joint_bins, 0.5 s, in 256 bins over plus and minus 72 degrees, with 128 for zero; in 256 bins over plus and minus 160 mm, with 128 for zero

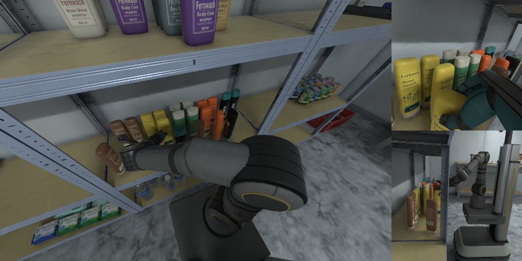R joints -35 -8 14 129 -59 62 155, 397 161 187, 54 19 -82, 43 -90 8, 31, tips 14 17 105, 18 60 106, 4 61 105. Torso joints 173. Base. Camera 11 130 639, 61 -25 -75, -37 -93 0

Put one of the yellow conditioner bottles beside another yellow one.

128 126 128 125 130 130 123 44 129 142 122 127 118 124 128 121 126 128 128 128 128
